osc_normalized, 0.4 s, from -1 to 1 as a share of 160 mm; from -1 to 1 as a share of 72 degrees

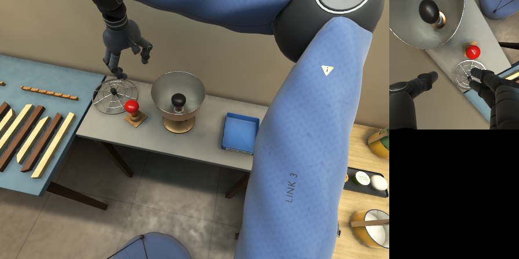R 771 168 256, 13 2 -99, -74 66 -8, 70, tips 0 -47 176, 15 45 178, -15 46 178. Base. Camera 289 -118 779, 47 4 -88, 19 -98 6

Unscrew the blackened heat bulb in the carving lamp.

[-0.068, -0.416, -0.004, 0.045, 0.043, -0.534, 0.08, 0.000, 0.000, 0.000, 0.000, 0.000, 0.000, 0.000, 0.000, 0.000, 0.000, 0.000, 0.000]
